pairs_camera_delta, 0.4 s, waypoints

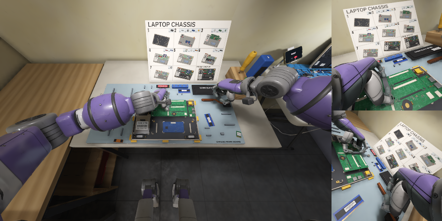R 250 -54 526, 0 50 87, -50 -75 43, 5, tips 17 33 106, 18 62 108, 7 43 74, -10 40 66. L 14 -35 578, 41 44 80, 0 88 -48, 17, tips 18 -25 107, 18 -69 108, 6 -45 63, -10 -43 56. Base. Head 0 60. Camera 511, 0 -50 -87

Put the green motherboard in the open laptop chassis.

R: position x=+0 y=+0 z=+0 grip=-1 thumb thumb_x=+0 thumb_y=+0 thumb_z=+0 index index_x=+0 index_y=+0 index_z=+0 middle middle_x=+0 middle_y=+0 middle_z=+0 ring ring_x=+0 ring_y=+0 ring_z=+0 | L: position x=+0 y=+1 z=+3 rotation rx=+0.0 ry=+0.4 rz=+0.1 grip=-15 thumb thumb_x=+2 thumb_y=-21 thumb_z=-9 index index_x=+3 index_y=+19 index_z=-9 middle middle_x=+0 middle_y=+1 middle_z=+0 ring ring_x=+0 ring_y=+0 ring_z=+0 | base forward=+0 left=+0 turn_left=+0.0 | head pan=-0.1 tilt=+0.0
